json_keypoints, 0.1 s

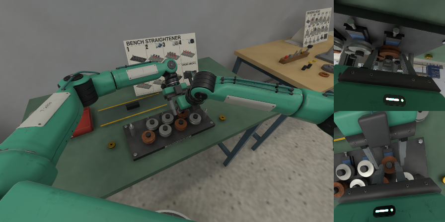R 577 25 83, 34 26 -91, 60 -80 -1, 28. L 589 34 62, -57 -43 -70, 60 -80 0, 62. Camera 136 16 527, 68 13 -72, 19 -98 0
{"right": {"points": [536.9, -6.3, 191.3, 563.0, 44.1, 82.9, 591.9, 5.2, 82.6]}, "left": {"points": [657.9, 85.3, 146.1, 613.6, 1.1, 62.3, 564.9, 66.6, 62.1]}}

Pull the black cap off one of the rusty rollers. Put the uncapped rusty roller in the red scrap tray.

{"right": {"points": [540.2, -3.8, 181.3, 566.6, 46.7, 72.9, 595.5, 7.8, 72.6]}, "left": {"points": [657.8, 86.1, 136.2, 613.6, 2.0, 52.3, 564.8, 67.4, 52.1]}}
